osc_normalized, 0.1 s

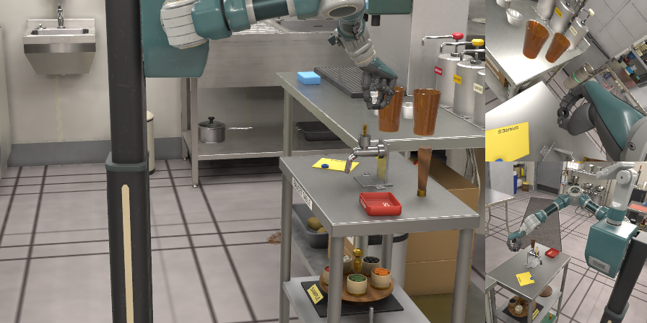R 562 130 178, -1 -1 -100, 89 46 -1, 18, tips 15 29 124, 24 61 125, 6 63 125, -10 43 56, -22 42 51. Base. Camera 115 -1923 652, 4 95 -30, 100 -4 1

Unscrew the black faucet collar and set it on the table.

[0.038, 0.106, -0.070, 0.006, -0.002, -0.118, 0.94, 0.000, 0.000, 0.000, 0.000, 0.000, 0.000, 0.000, 0.000, 0.000, 0.000, 0.000, 0.000, 0.000, 0.000, 0.000, 0.000, 0.000, 0.000]
